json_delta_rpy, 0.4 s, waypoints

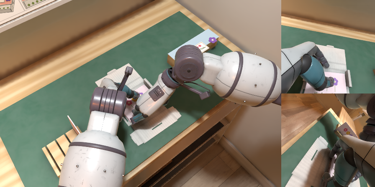R 619 -61 819, 26 2 -97, 3 100 2, 35, tips 21 20 139, 23 97 141, 9 54 93. L 714 -57 841, -5 -65 -76, -92 -27 28, 20, tips 21 -30 153, 23 -87 155, 8 -54 93. Base. Camera 301 190 1579, 44 -31 -84, -61 -79 -2

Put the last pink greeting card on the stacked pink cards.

{"right": {"position": {"x": -0.3, "y": -0.4, "z": -6.6}, "rotation": {"roll": 0.3, "pitch": 0.2, "yaw": 0.0}, "grip": 0.31, "thumb": {"thumb_x": 0.7, "thumb_y": -0.9, "thumb_z": 1.8}, "index": {"index_x": -0.7, "index_y": 0.9, "index_z": 1.0}, "middle": {"middle_x": 0.0, "middle_y": 0.0, "middle_z": 0.1}}, "left": {"position": {"x": -3.1, "y": 14.2, "z": 37.9}, "rotation": {"roll": 0.7, "pitch": -0.7, "yaw": 5.1}, "grip": 0.16, "thumb": {"thumb_x": 0.1, "thumb_y": -1.3, "thumb_z": 0.0}, "index": {"index_x": 0.0, "index_y": 2.0, "index_z": 0.0}, "middle": {"middle_x": -0.4, "middle_y": 0.1, "middle_z": -0.6}}}
